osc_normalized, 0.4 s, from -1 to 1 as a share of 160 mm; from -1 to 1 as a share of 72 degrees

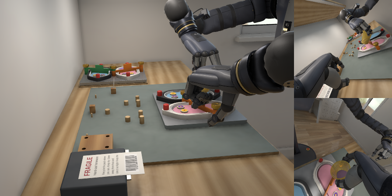R 435 89 140, -7 -3 -100, -46 89 0, 54, tips 15 11 124, 23 81 125, 6 80 125, -10 43 56, -22 41 51. L 525 367 147, 19 -36 -91, -42 81 -41, 22, tips 15 -21 124, 15 -72 125, 6 -43 74, -10 -40 66, -22 -39 59. Base. Camera 683 868 360, -8 -94 -33, -99 10 -3

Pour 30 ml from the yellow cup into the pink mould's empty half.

[-0.027, -0.015, -0.049, 0.097, -0.174, 0.007, 0.18, 0.009, 0.002, -0.001, 0.000, 0.000, 0.000, 0.000, 0.000, 0.000, 0.000, 0.000, 0.000, -0.003, 0.007, 0.000, 0.000, 0.000, 0.000, 0.000, 0.000, 0.000, 0.54, 0.000, 0.000, 0.000, 0.000, 0.000, 0.000, 0.000, 0.000, 0.000, 0.000, 0.000, 0.000, 0.000, 0.000, 0.000, 0.000, 0.000, 0.000]
